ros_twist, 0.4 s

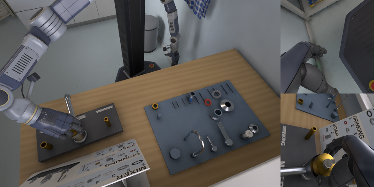R 422 -615 946, -1 0 -100, 71 70 0, 52, tips 15 12 124, 23 79 125, 7 79 125, -10 40 66, -21 39 59. L 82 239 436, -49 0 -87, -87 0 49, 96, tips 15 12 123, 21 -106 124, 4 -106 125, -13 -107 122, -28 -104 102. Base. Camera 719 -515 1505, -41 29 -86, 58 82 0

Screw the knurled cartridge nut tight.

right_twist: {linear: {x: -0.001, y: -0.003, z: 0.000}, angular: {x: -0.01, y: 0.00, z: -1.48}}
right_gripper: {position: 0.032}
right_thumb: {thumb_x: 0.003, thumb_y: 0.043, thumb_z: -0.007}
right_index: {index_x: 0.000, index_y: -0.016, index_z: -0.002}
right_middle: {middle_x: -0.003, middle_y: -0.017, middle_z: -0.004}
right_ring: {ring_x: 0.000, ring_y: 0.000, ring_z: -0.006}
right_little: {little_x: 0.002, little_y: 0.000, little_z: -0.008}
left_twist: {linear: {x: 0.000, y: 0.000, z: 0.000}, angular: {x: 0.00, y: 0.00, z: 0.00}}
left_gripper: {position: 0.096}
left_thumb: {thumb_x: 0.000, thumb_y: 0.000, thumb_z: 0.000}
left_index: {index_x: 0.000, index_y: 0.000, index_z: 0.000}
left_middle: {middle_x: 0.000, middle_y: 0.000, middle_z: 0.000}
left_ring: {ring_x: 0.000, ring_y: 0.000, ring_z: 0.000}
left_little: {little_x: 0.000, little_y: 0.000, little_z: 0.000}
cmd_vel: {linear: {x: 0.000, y: 0.000}, angular: {z: 0.000}}
